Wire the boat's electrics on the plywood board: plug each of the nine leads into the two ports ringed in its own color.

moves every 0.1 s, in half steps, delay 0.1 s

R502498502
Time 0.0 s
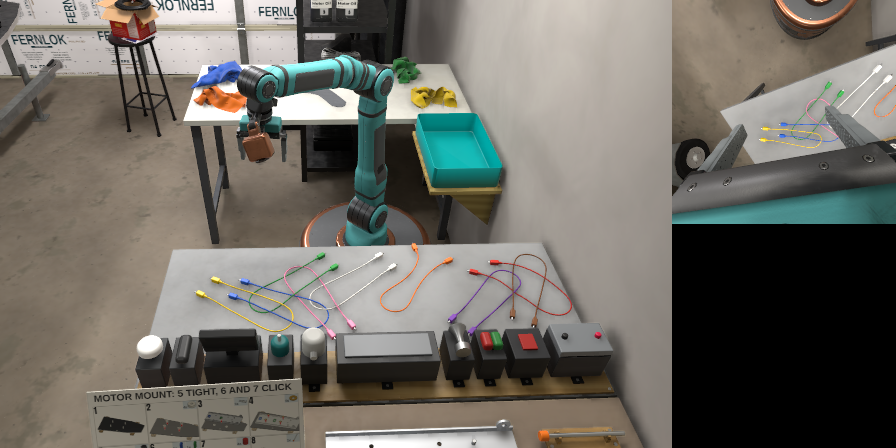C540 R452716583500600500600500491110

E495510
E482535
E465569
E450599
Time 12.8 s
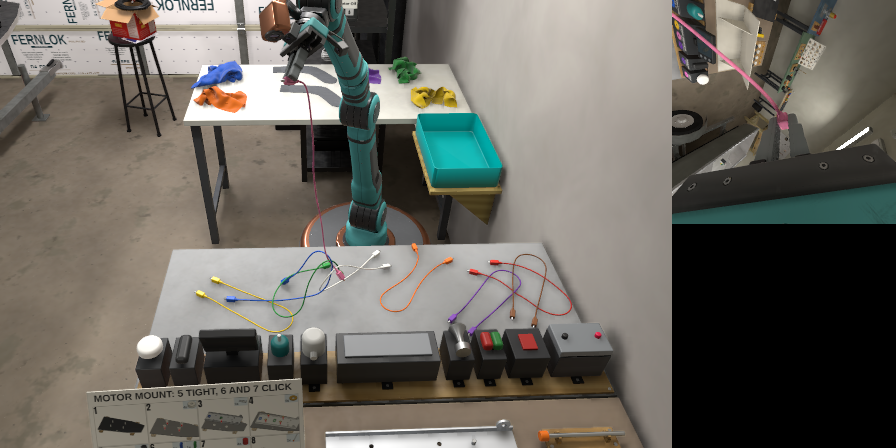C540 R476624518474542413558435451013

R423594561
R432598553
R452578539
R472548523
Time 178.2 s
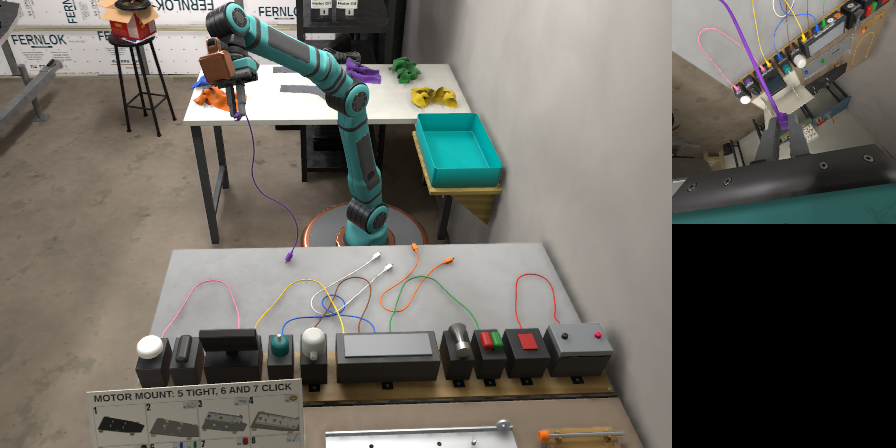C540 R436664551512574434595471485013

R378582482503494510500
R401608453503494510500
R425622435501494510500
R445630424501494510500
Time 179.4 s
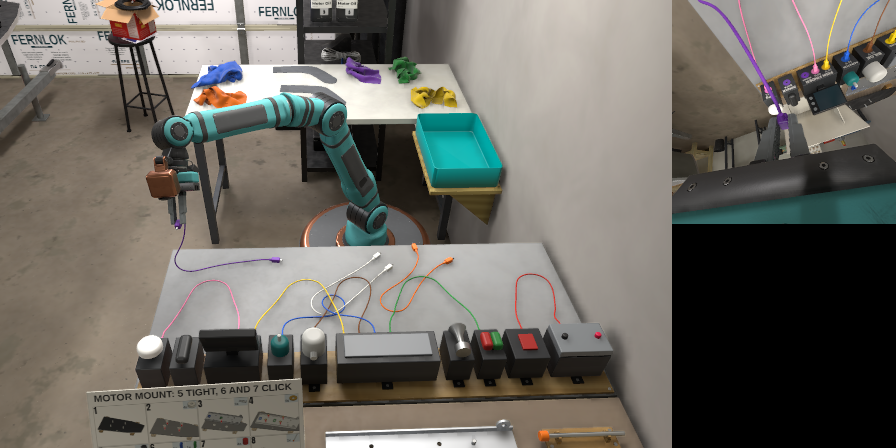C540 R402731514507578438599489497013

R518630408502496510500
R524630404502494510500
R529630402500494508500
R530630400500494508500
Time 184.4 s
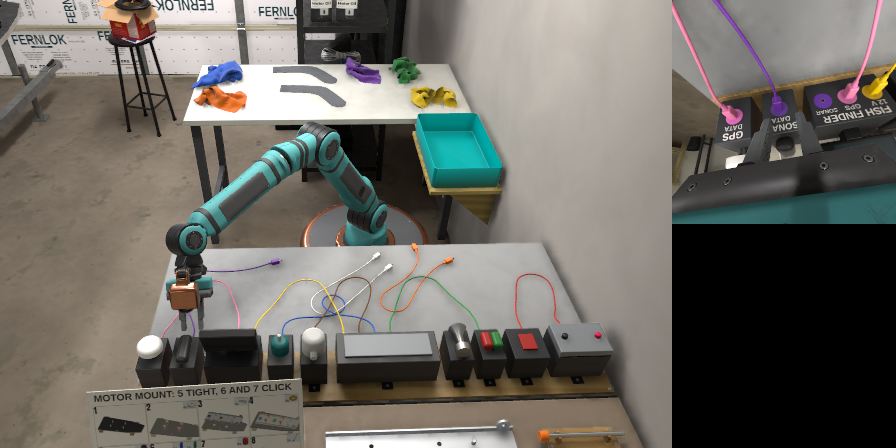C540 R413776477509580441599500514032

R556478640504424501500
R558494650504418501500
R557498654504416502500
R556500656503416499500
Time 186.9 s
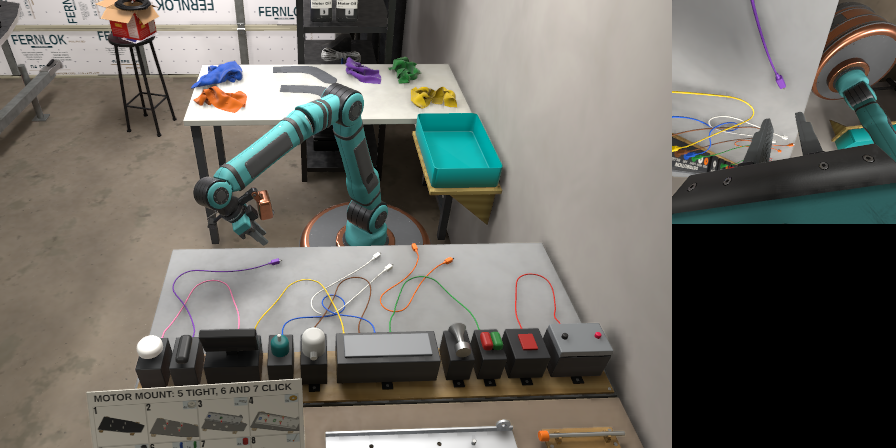C540 R455772558553583517469500595032

R529566509500482500500
R513592505501492498500
R504604501
R502596501
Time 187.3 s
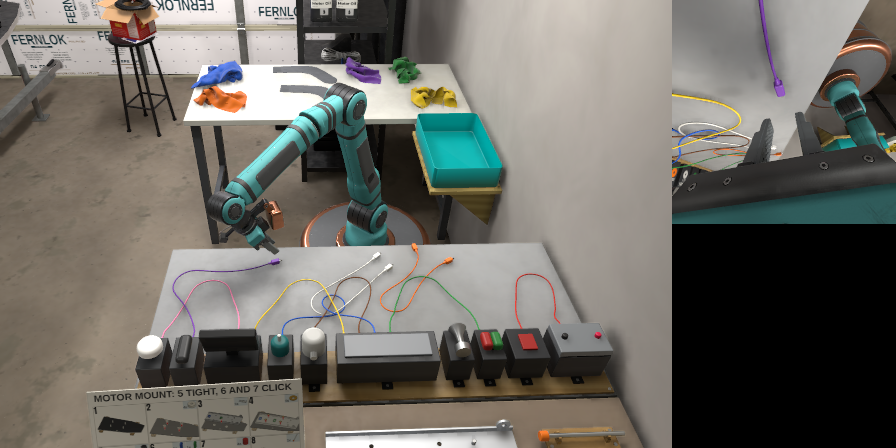C540 R458787559552583521462500592032

R503568503
R503540503500500500468
R501514503
hold
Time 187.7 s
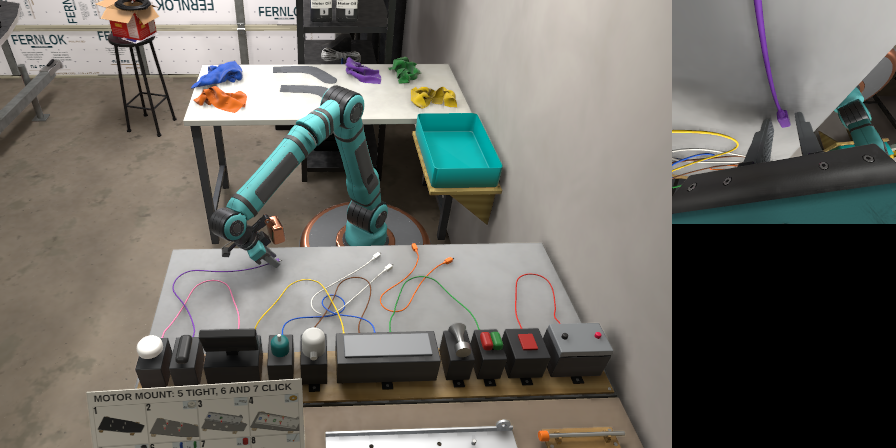C540 R458797559552583521462500592020

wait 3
R502490501
R502476501
R500446496499504502500
R497422486500512500500
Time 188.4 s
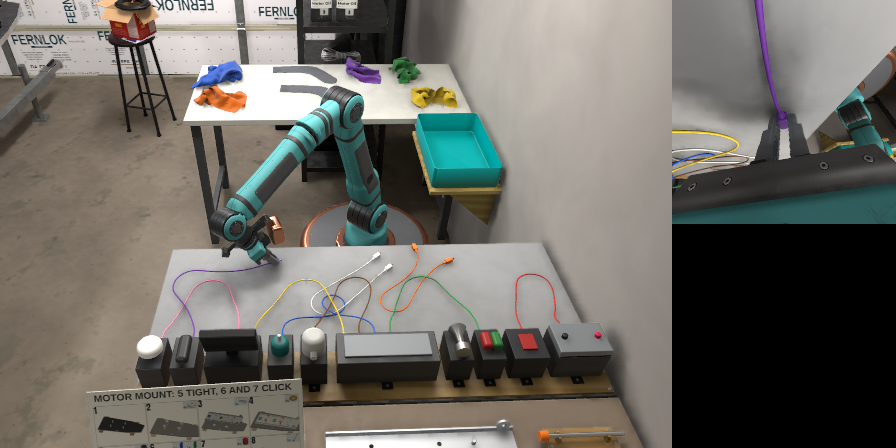C540 R458796559552583522462500592013

R489414457500532500500
R481422426500552500500
R469448392498576499500
R462472371498592498500
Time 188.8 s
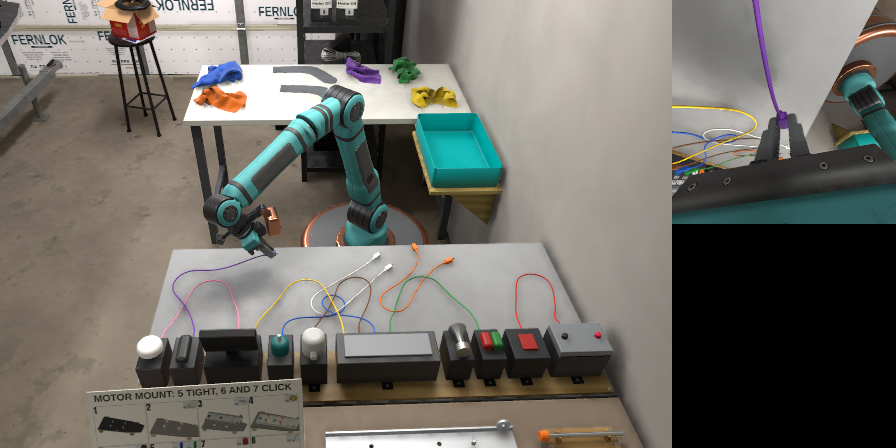C540 R456782551554583512479499598013

R456488358498600498500
R454494353496604498500
R451496353496604501500
R448496355496606502500
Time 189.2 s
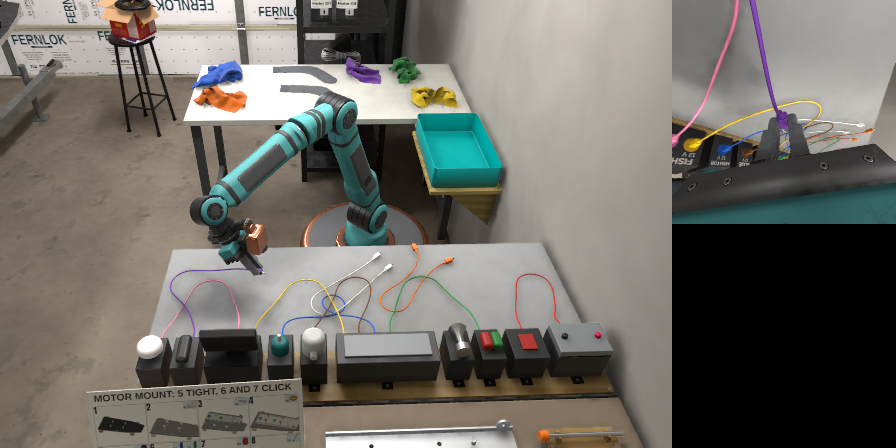C540 R447778523550583475546499589013

R446498354496604500500
R444496357496604501500
R447498361496596502500
R454498369496586503500
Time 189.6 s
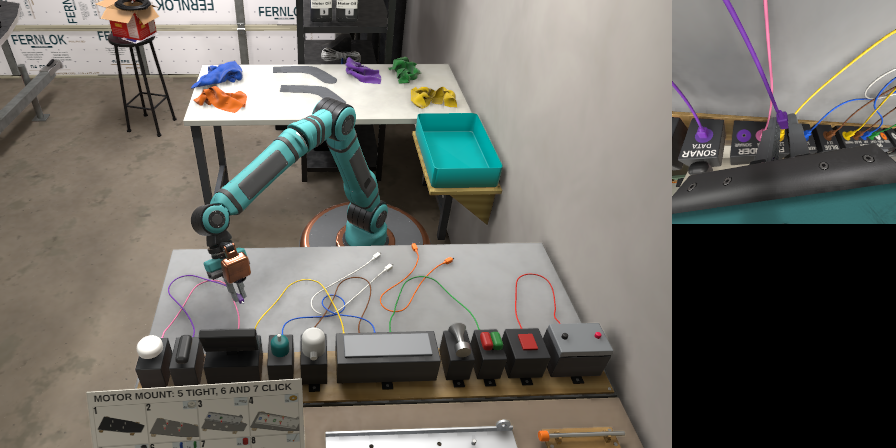C540 R436779496524583449591499542013

R468516396495562502500
R480532426496540501500
R491538461498520502500
R497532482
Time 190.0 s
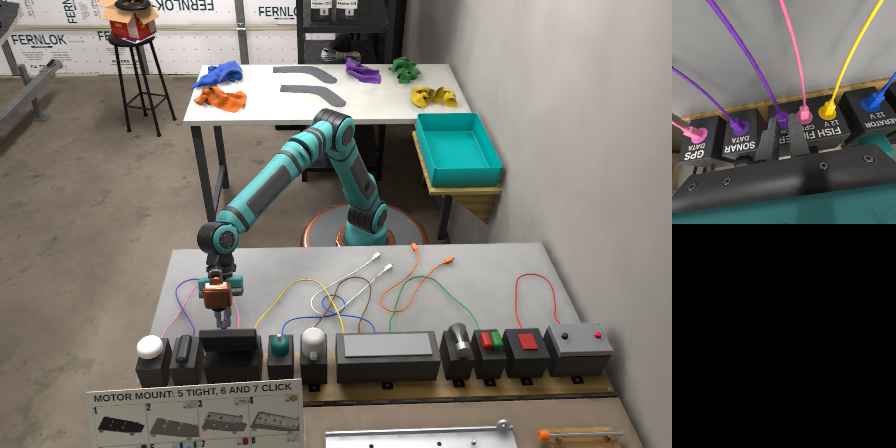C540 R430783478504582443600500506013

R502518496
hold
hold
hold
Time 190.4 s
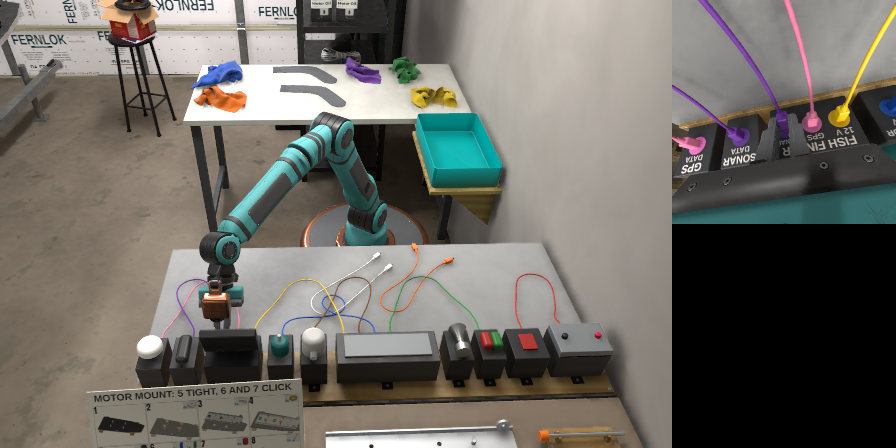C540 R430786476502582443600500504013

R500498496
R498500490
R499500486
R501500484
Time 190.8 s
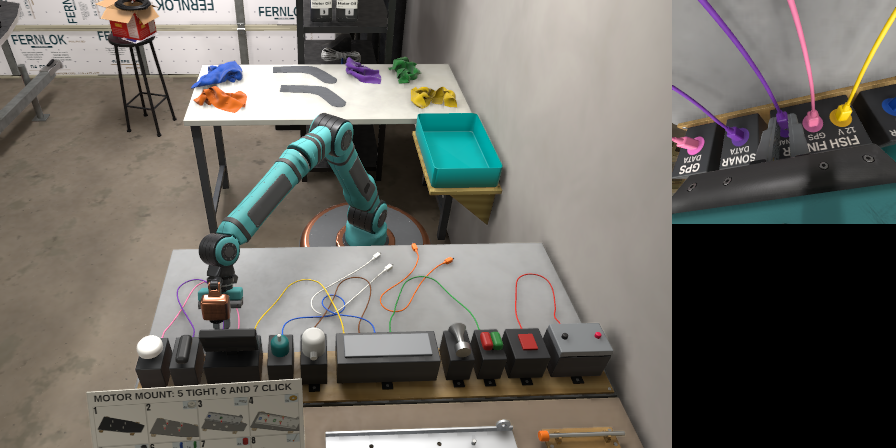C540 R430787475502582443600500504013

R503496484
R503496482
R505496482
R505496482498500500500
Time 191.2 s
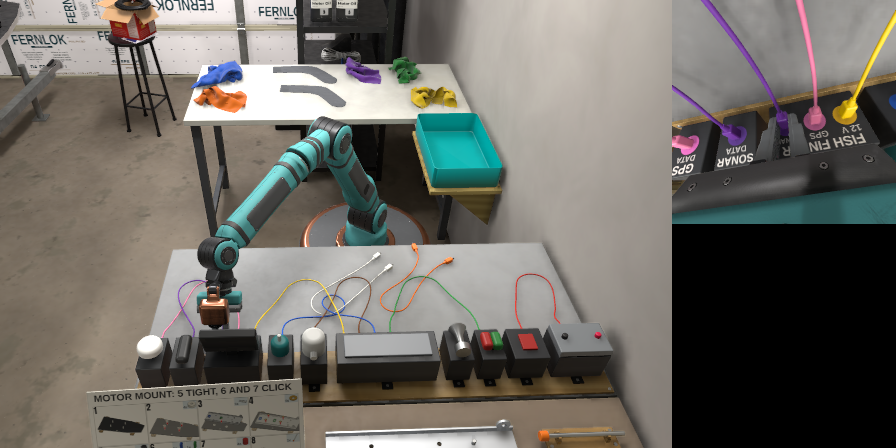C540 R430787472502582443600500504013

R505496486
R502496486
R502496488
R502496494
R502496498
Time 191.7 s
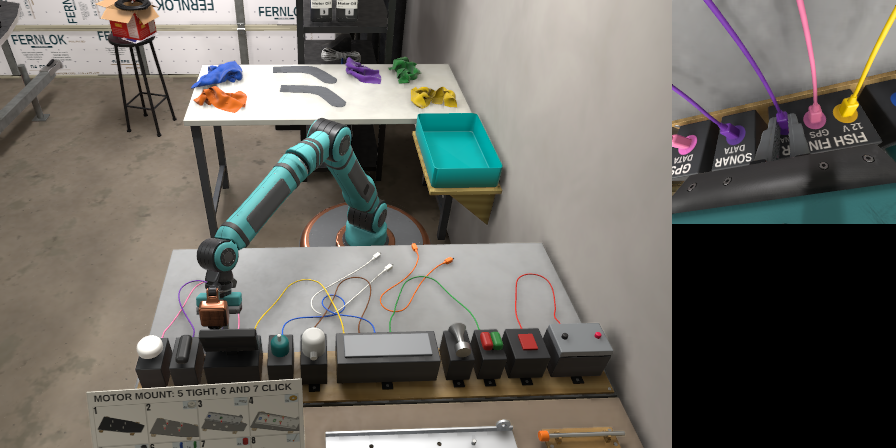C540 R430787471502583444600500504013

R502496502
R504496502
hold
hold
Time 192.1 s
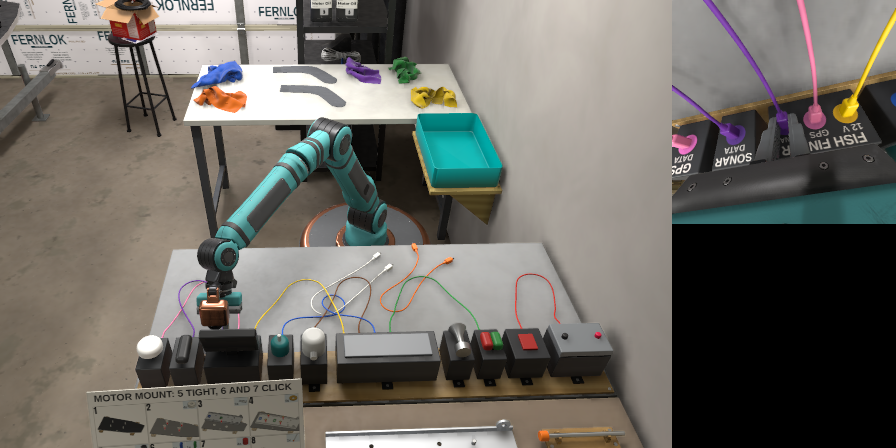C540 R430787471502582443600500504013

R502496502500500500500
hold
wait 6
R502496502500500500519
hold
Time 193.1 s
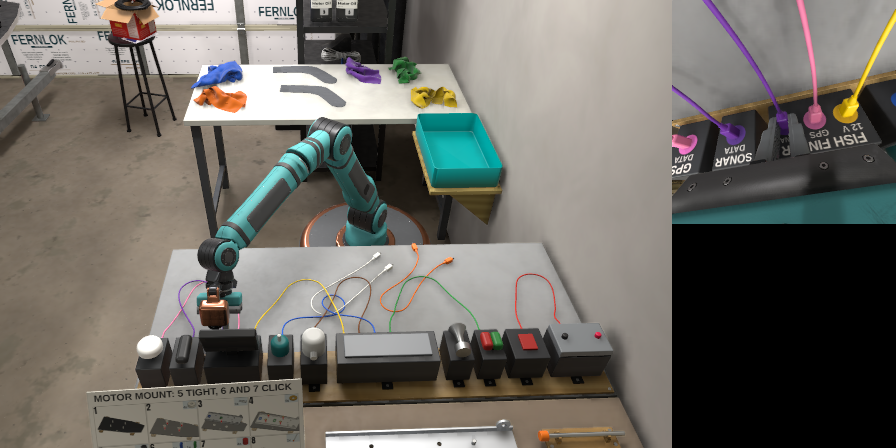C540 R430787471502582443600500504013

R504496502498500500500
hold
R502492502
R502478502
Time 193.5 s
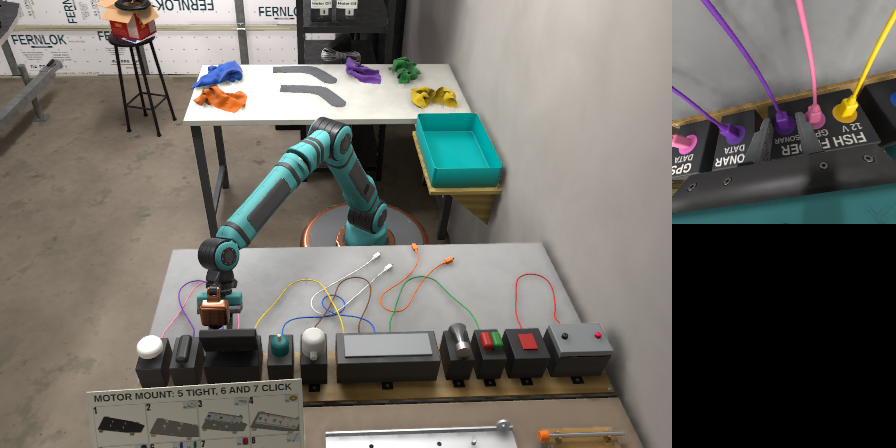C540 R430787471502582443600500504032

R504458506500498500500
R511428518500494500500
R523406539500488500500
R545394568500476500500
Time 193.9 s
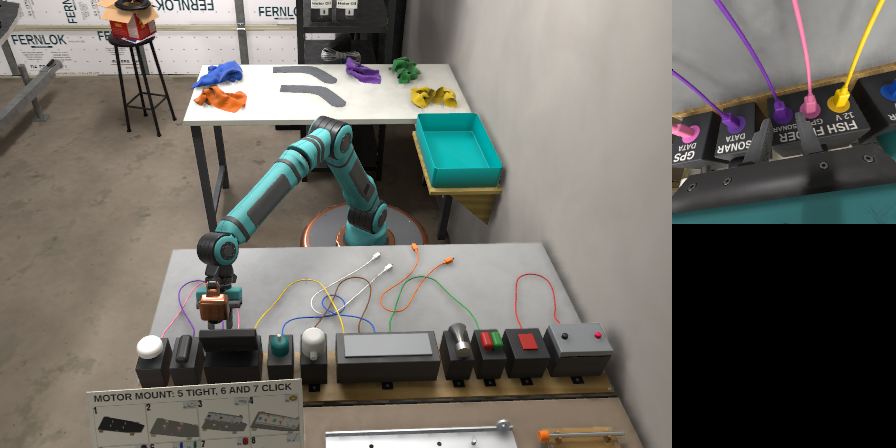C540 R431778473503582443600500506032

R566400595500464500500
R583426620500454500500
R594456636500448500500
R598480649500444500500
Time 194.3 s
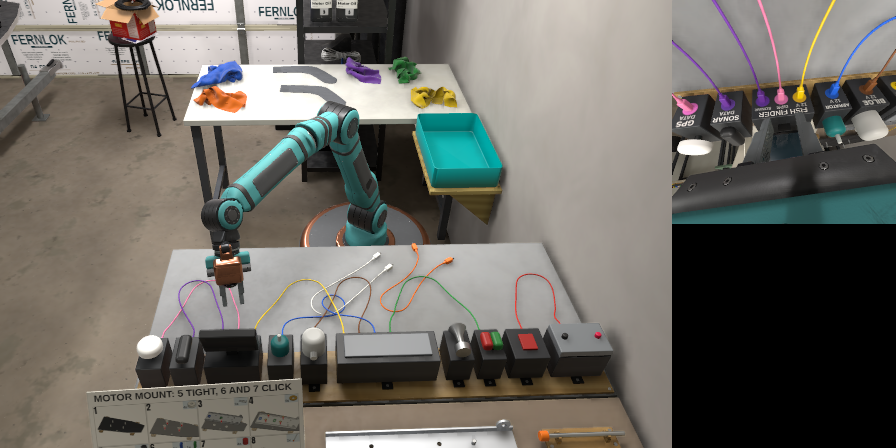C540 R441763488514582444597500525032

R597492653503444499500
R599498655503444499500
R599500650503444499500
R598498646503442499500
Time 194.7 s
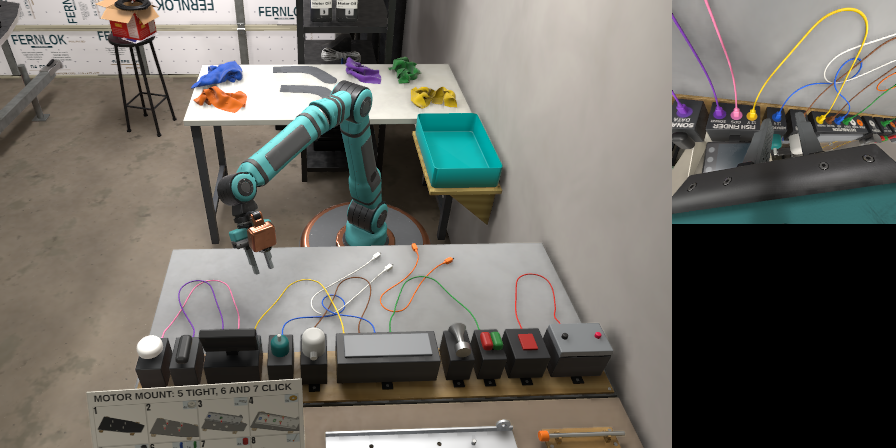C540 R461761519534582454579501561032

R598498636503442500500
R597500620503442500500
R598500606502444499500
R598500586502444499500
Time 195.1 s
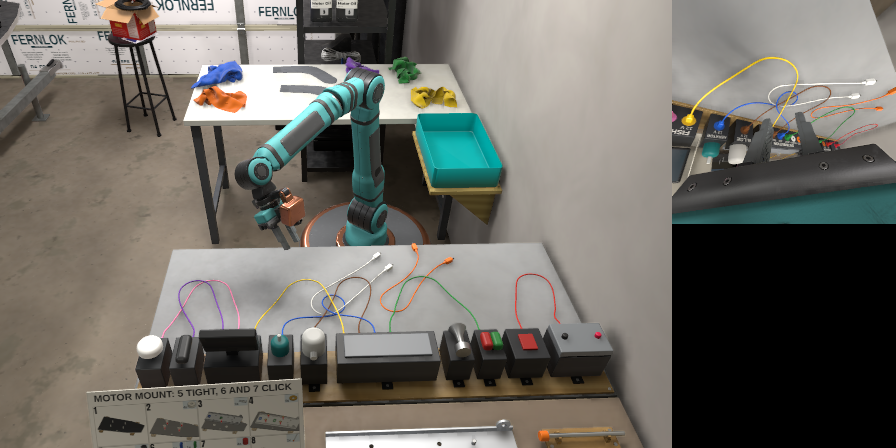C540 R478761544548582469552501585032

R596500570502442499500
R597500551502442499500
R598500534502442499500
R599498517502444500500
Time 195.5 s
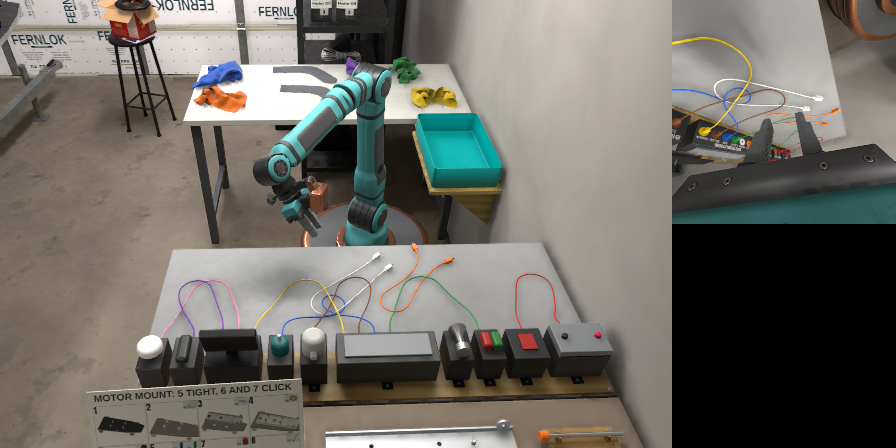C540 R494761555555582486523501597032

R597500502502444500500
R596500491502444500500
R595500481502442500500
R596500478502444500500
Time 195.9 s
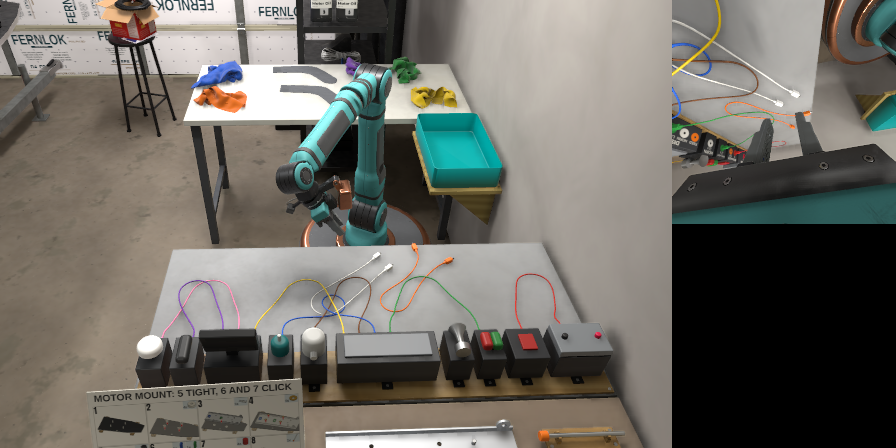C540 R512761556556583507487500599032

R596508476500444500500
R593530480501444498500
R590554484501446498500
R577576487500454500500
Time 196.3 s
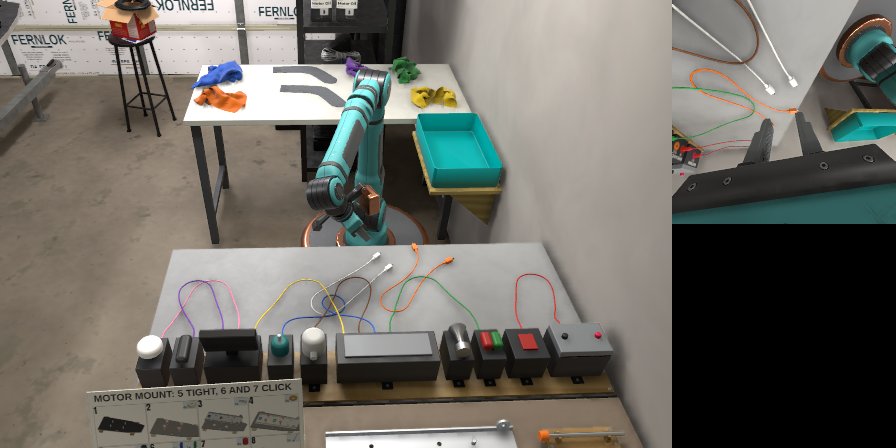C540 R531764551548583529448500585032

R563580489500462500500
R540562491500476500500
R522538490500486500500
R507514496
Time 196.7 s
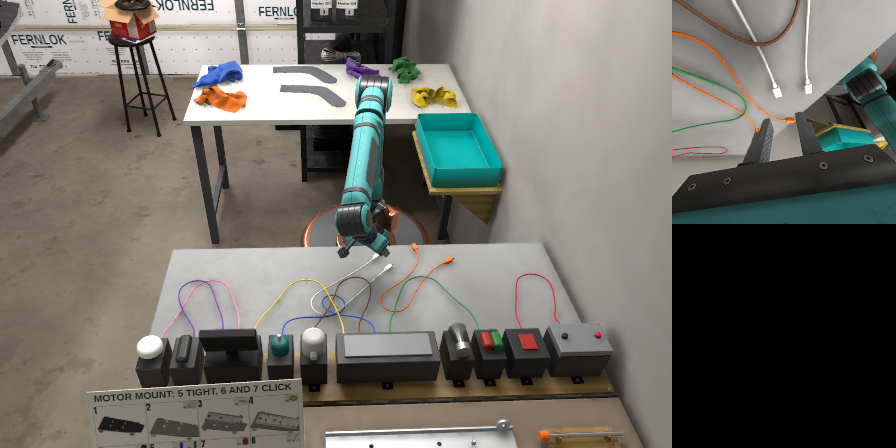C540 R542778549540583540430499572032

hold
hold
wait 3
R499500501
hold
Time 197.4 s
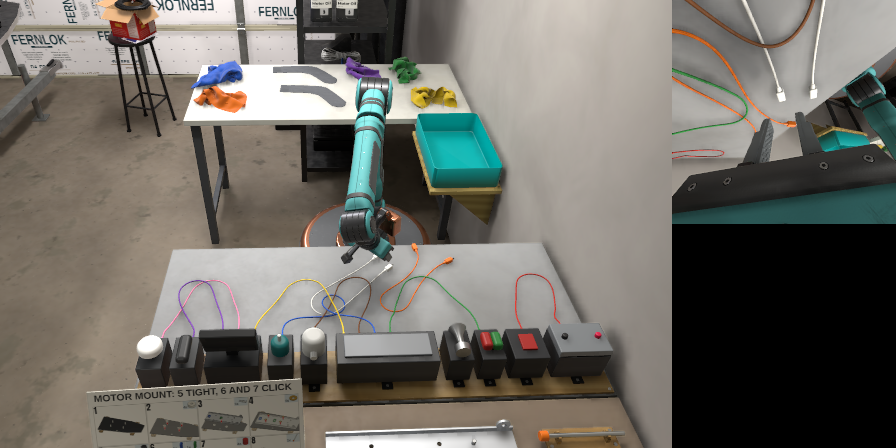C540 R542779548539583540429499571032

hold
hold
R503498503
R506498506
R513498513
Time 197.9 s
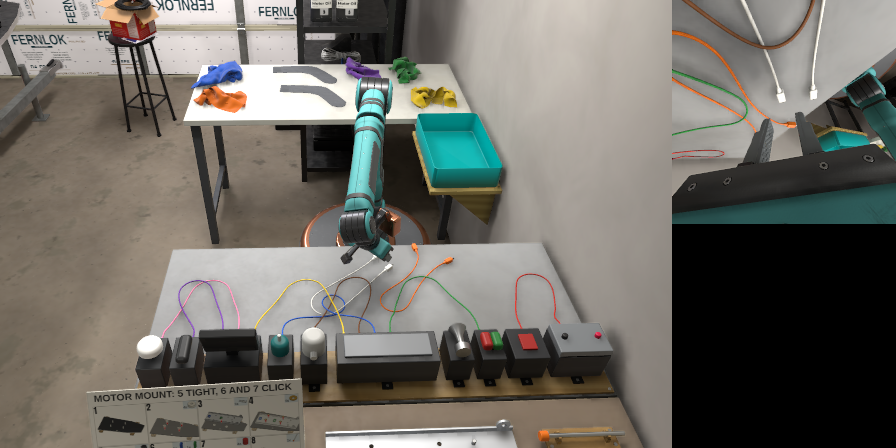C540 R542780548539583540429500571032

R518498518500502500500
R524498521
R524504521
R519524515499502499500
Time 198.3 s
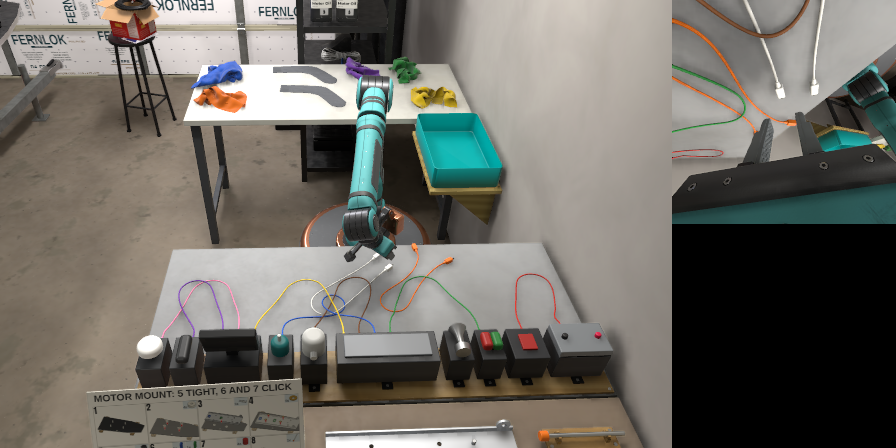C540 R546780551540583540430499571032

R510546510
R504570504
R501580501
R500566503
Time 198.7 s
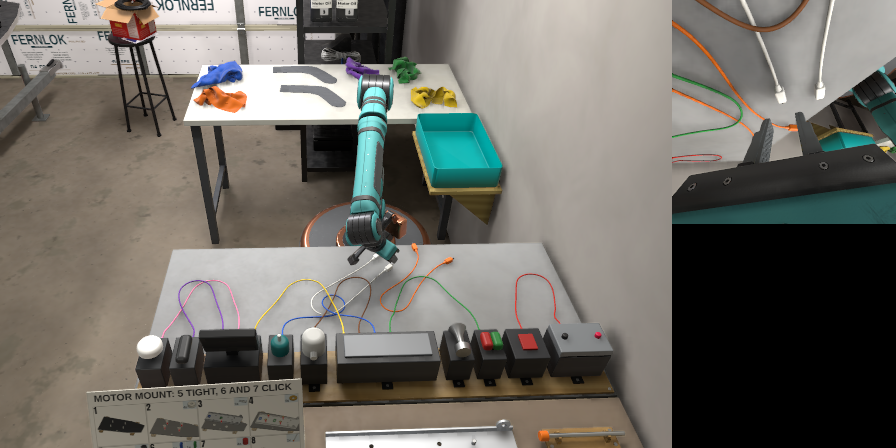C540 R548787553541583539431500572032

R500540503500500500500
R499514501
R499504501
hold
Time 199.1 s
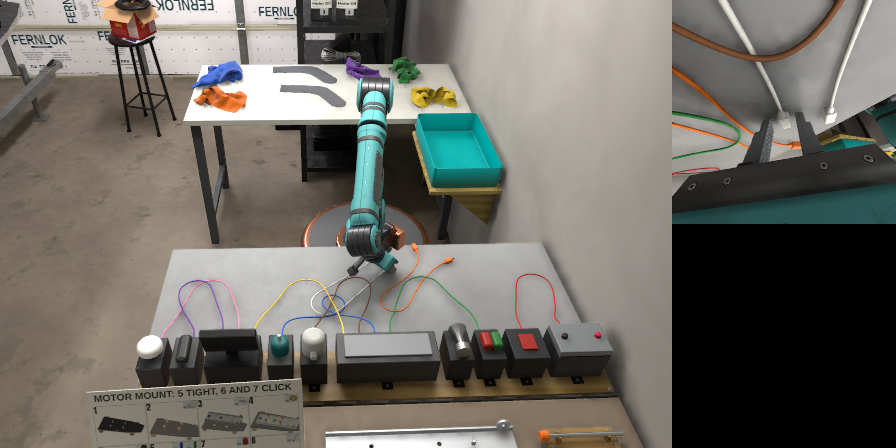C540 R548797553541583539431500572032

R500498503500500500468
hold
hold
hold
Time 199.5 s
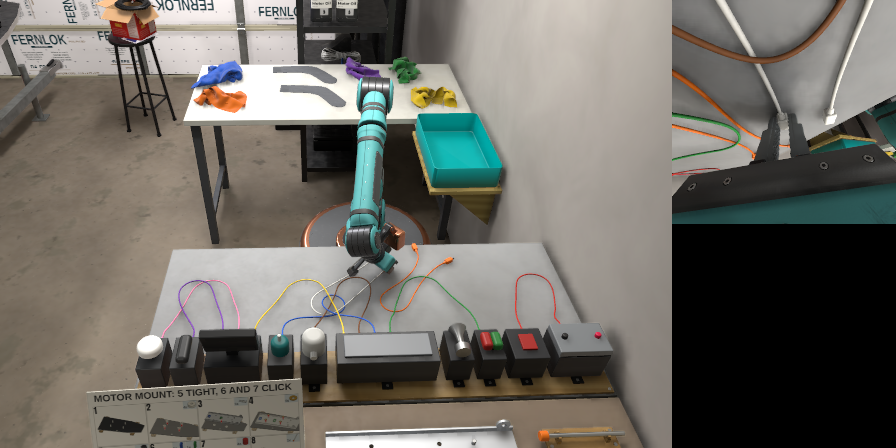C540 R548797553541583539431500572013

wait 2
R501490501
R500476500
R501448499500504500500
R503424491500510500500
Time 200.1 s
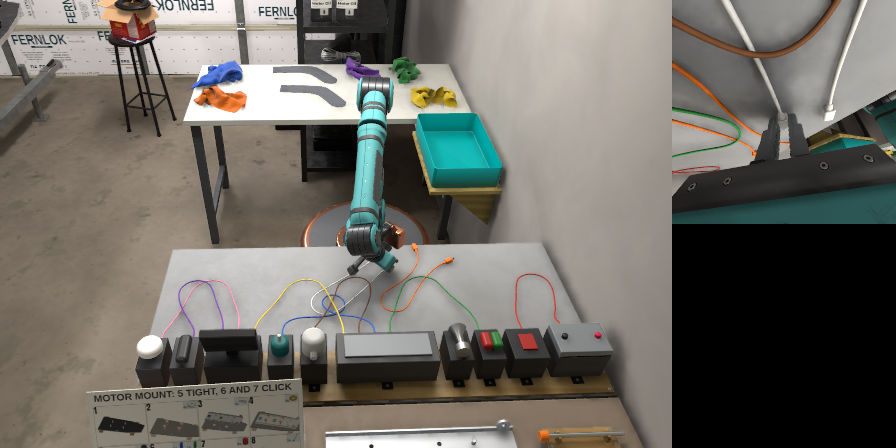C540 R548793553541582539431500572013

R506414473500528500500
R509422454500546500500
R514450433500566500500
R514474420498580499500
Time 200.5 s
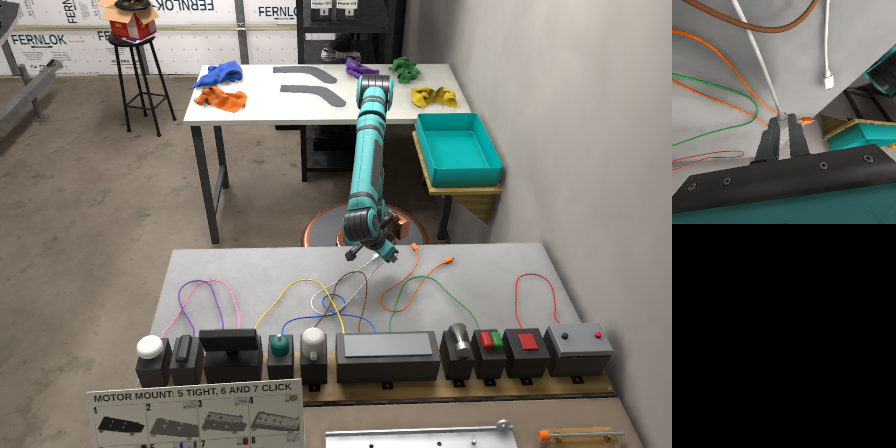C540 R549780545549583527452499588013

R514490410498588499500
R514496407498592499500
R512498406498592500500
R510500406496594500500
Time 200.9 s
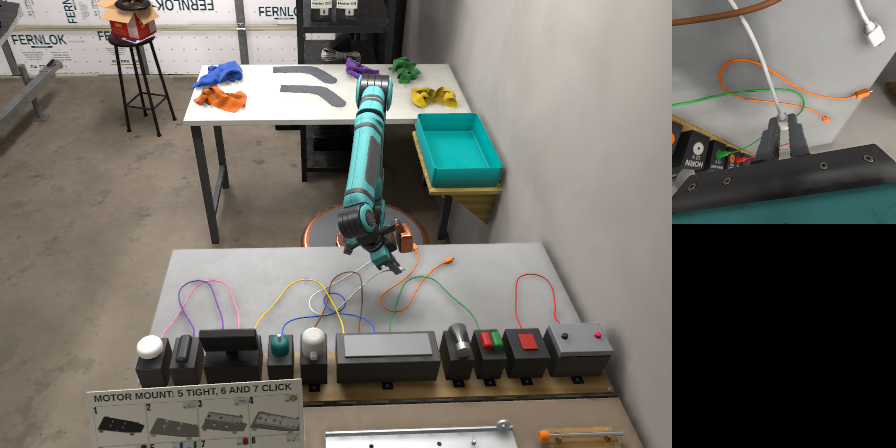C540 R552779528556583497508499600013

R507498407496592500500
R505498408496592501500
R504498408498592501500
R503498410498592501500
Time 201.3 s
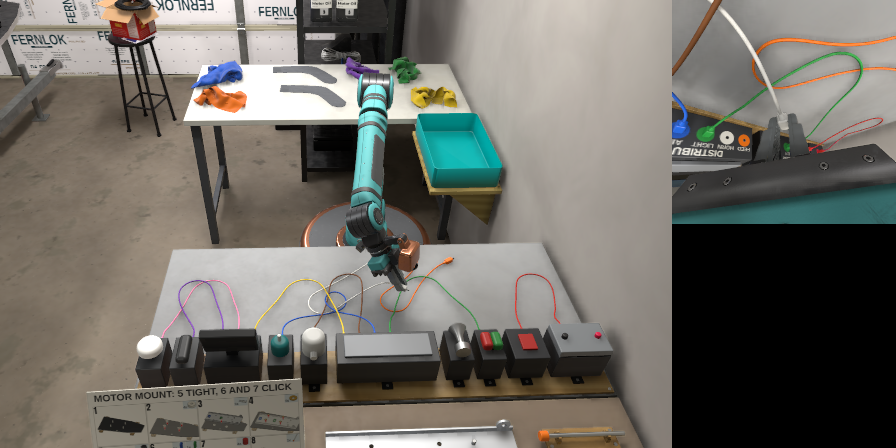C540 R553779510544583466562499578013

R501498415496588501500
R501496419496582502500
R500498420497576501500
R500500417497572501500
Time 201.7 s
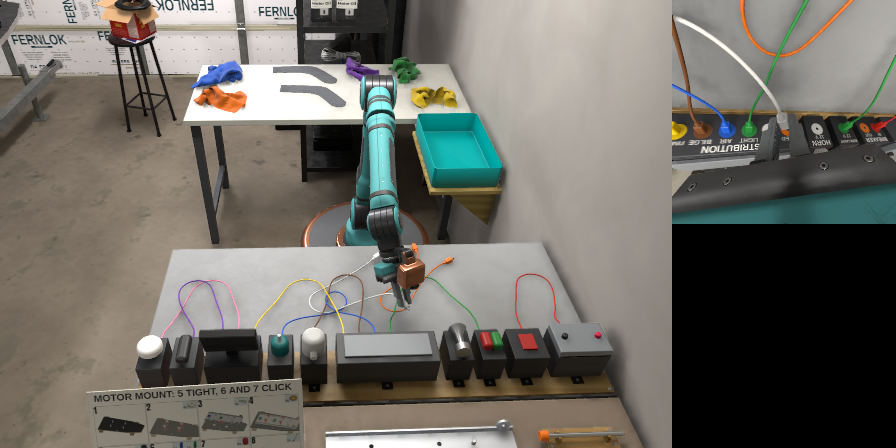C540 R553779494520583448594499535013

R501512423497560501500
R502530441498542501500
R501540462498524502500
R499538482
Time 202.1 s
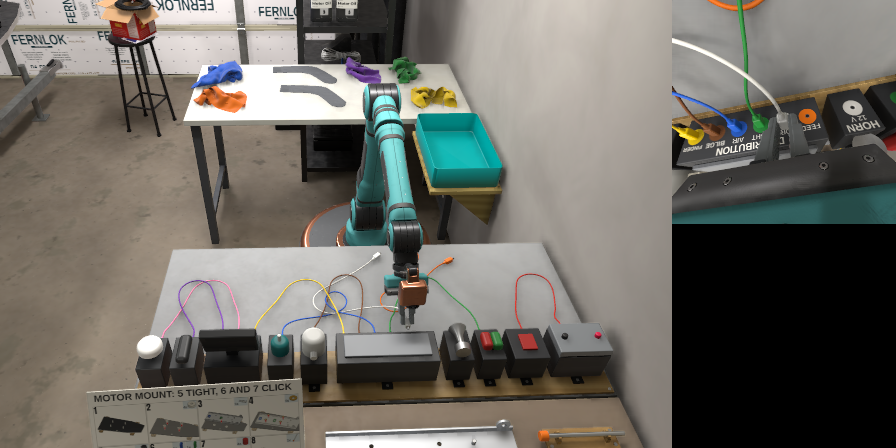C540 R553783482503583444600500505013

R498522494
R498510500
hold
hold
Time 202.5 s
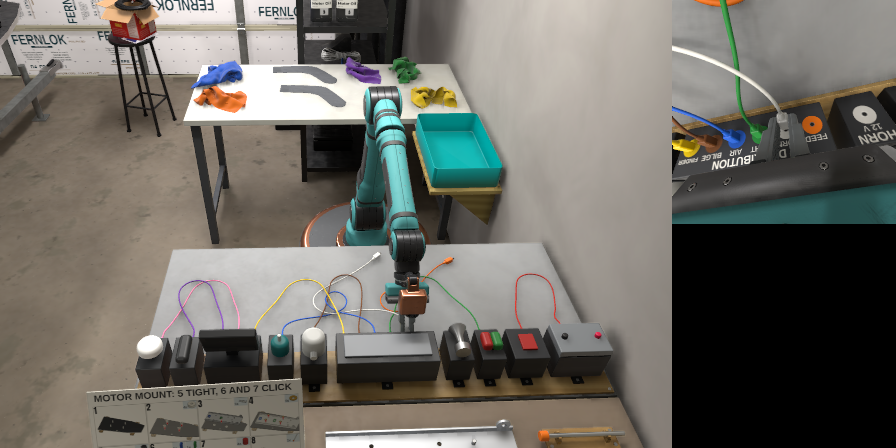C540 R553787481502583444600500504013

hold
R498498498
R496498492
R496500488
R499498486
R501498486
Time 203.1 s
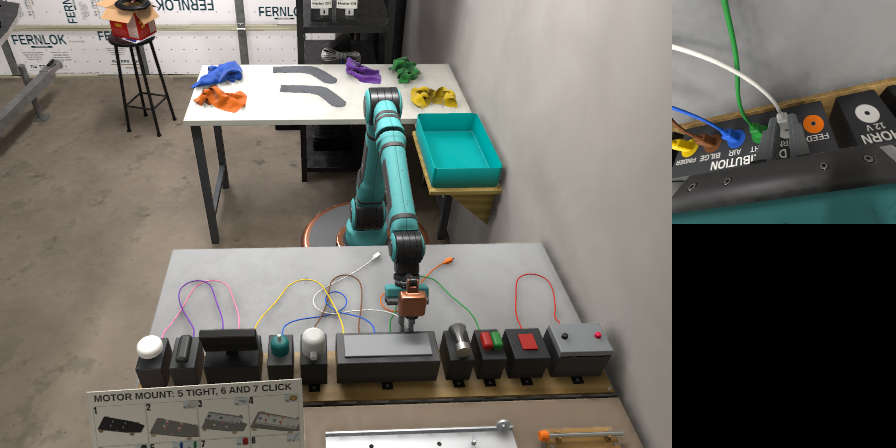C540 R553787479502583444600500504013

R501496484
R501498482
R501496480
R500496486
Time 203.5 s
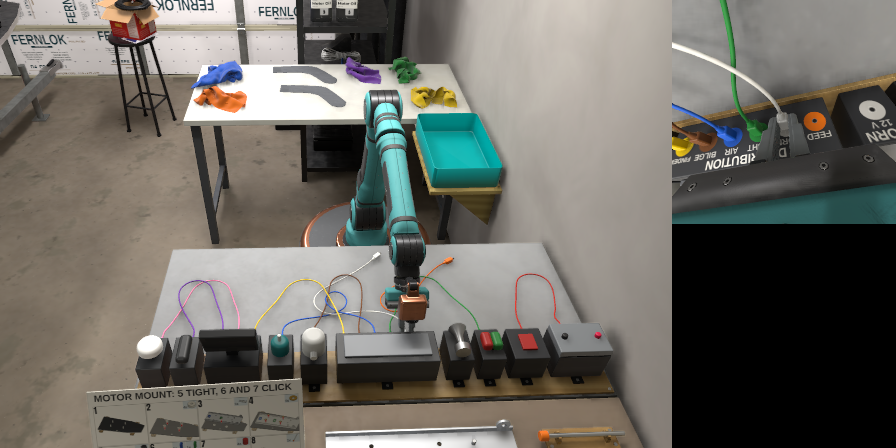C540 R553787476502583444600500504013

R500496486
R500496490
R500496494
R500496498
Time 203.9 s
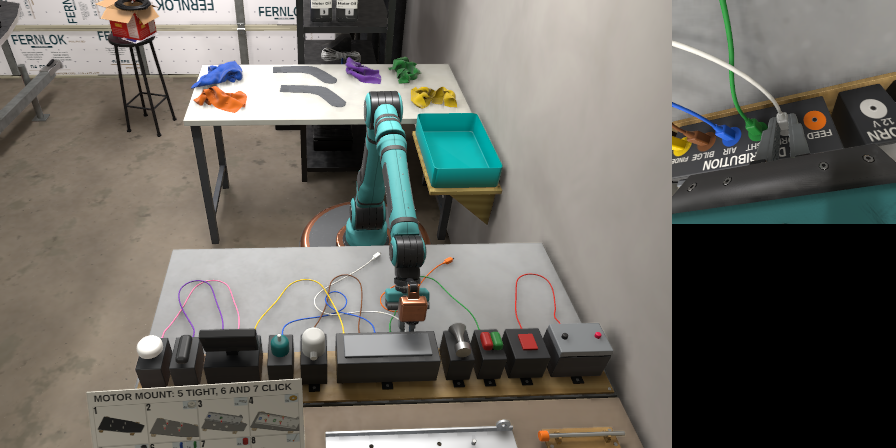C540 R553787476502584445600500504013

R500496502
R500496504
hold
hold
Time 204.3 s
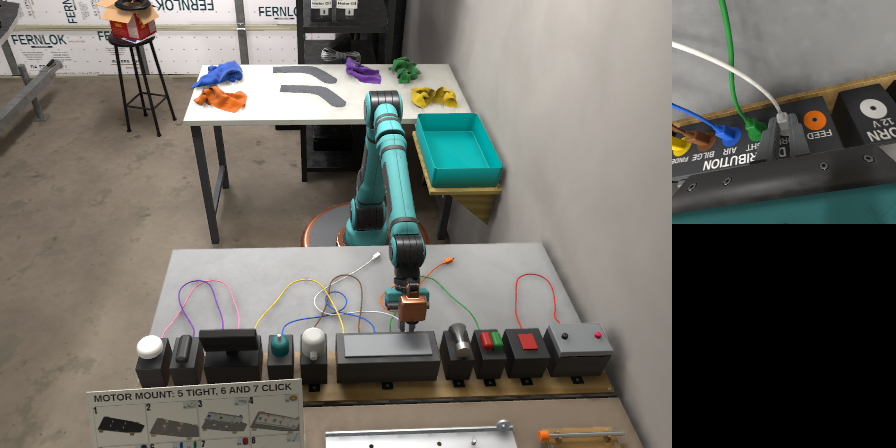C540 R553787476502583444600500504013

R500496502500500500519
hold
hold
hold
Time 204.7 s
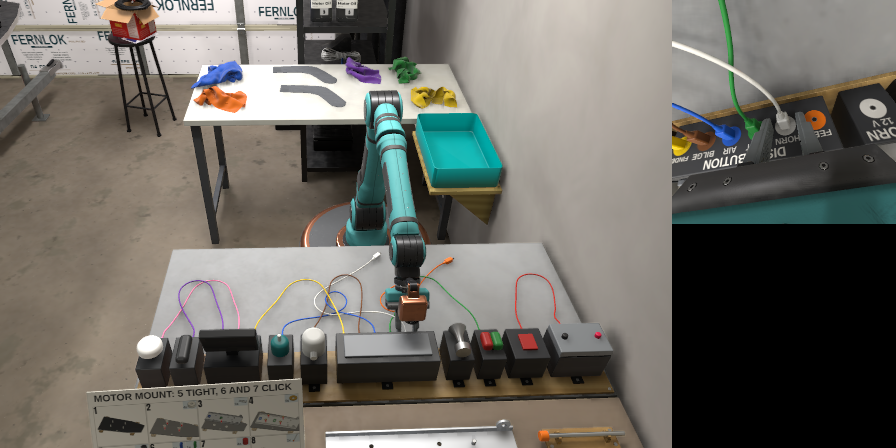C540 R553787476502583444600500504032

R500490502
R500478504
R498456510500496500500
R495432524498488500500
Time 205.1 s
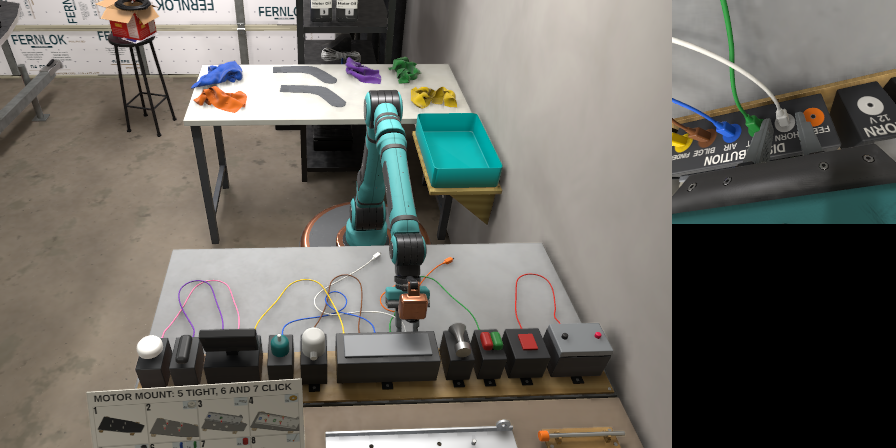C540 R553784477502583444600500504032

R488424546498472500500
R479434573498452500500
R471454593500436498500
R469474602500428498500
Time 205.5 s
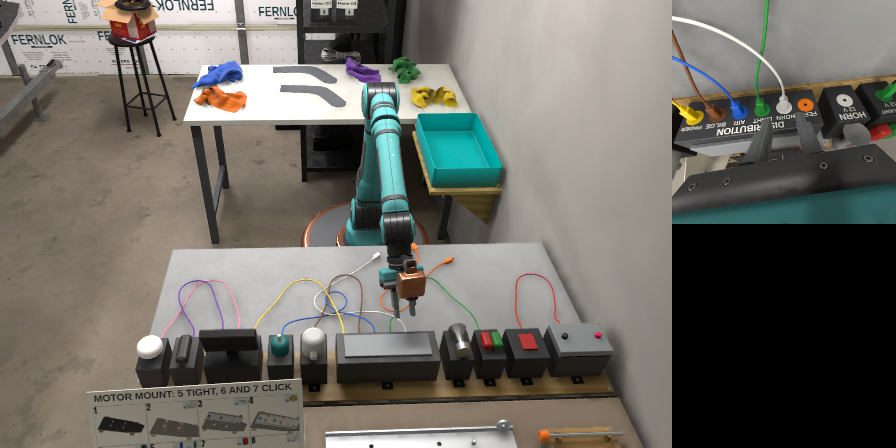C540 R549772488517582446595501531032

R468490607501424498500
R465498614500416500500
R461498624498408499500
R457498628500402497500
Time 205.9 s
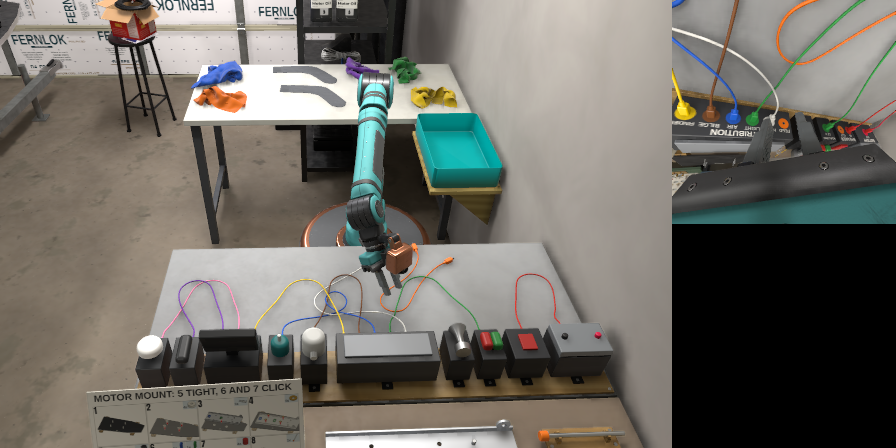C540 R543771509542582461566501575032

R453498628501398499500
R451502619503398498500
R450502613504398498500
R447500605504398499500
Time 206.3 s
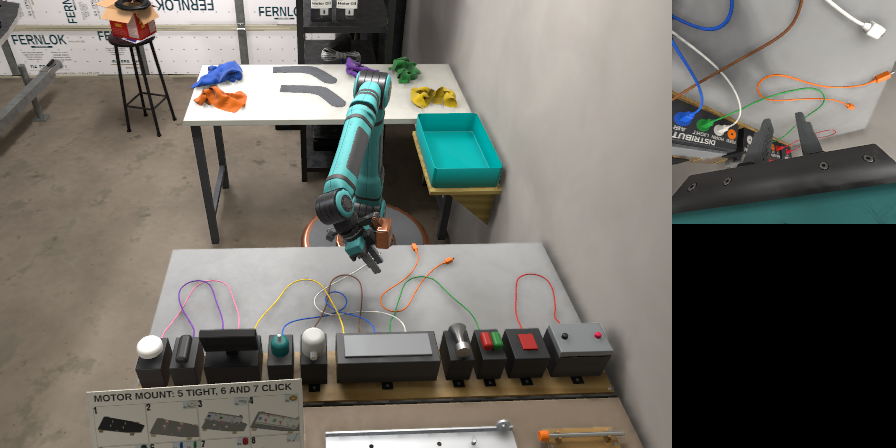C540 R534771532558581494508501600032

R446498600504400500500
R448498588504408500500
R455500571504422501500
R467500547504444500500
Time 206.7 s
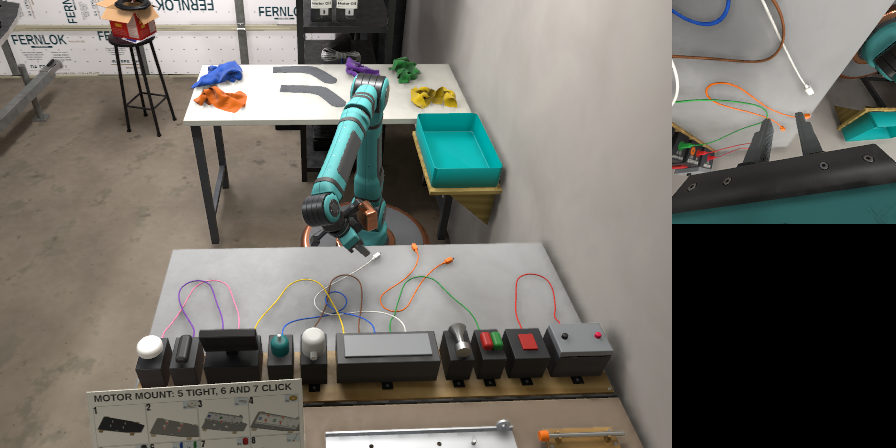C540 R526771546553581525456502590032

R480498528504466500500
R491498513503482502500
hold
R500500503
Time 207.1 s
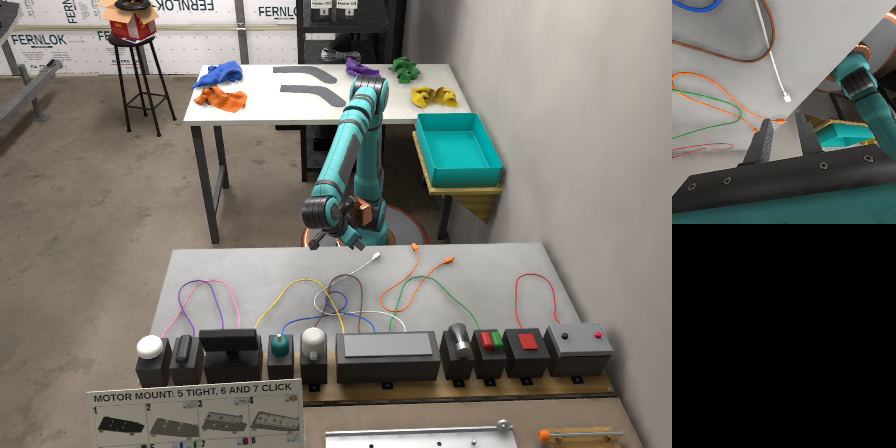C540 R522770551547581537438501578032

hold
hold
R503498503
R509498508
